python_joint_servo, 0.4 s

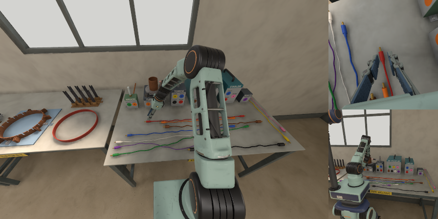R joints 4 47 18 94 19 38 -97, 553 203 847, -1 42 -91, 100 0 -1, 27. Torso joints 344. Base. Head -4 46. Camera 0 129 1482, 69 -5 -72, -7 -100 0
arm.servo_j([0.066, 0.822, 0.315, 1.645, 0.331, 0.671, -1.684])
arm.gripper.move(0.027)
torso.move(0.344)
base.move(0.000, 0.000, 0.000)
head.move(-0.071, 0.802)

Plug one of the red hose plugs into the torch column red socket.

arm.servo_j([0.070, 0.878, 0.327, 1.668, 0.332, 0.596, -1.709])
head.move(-0.068, 0.801)
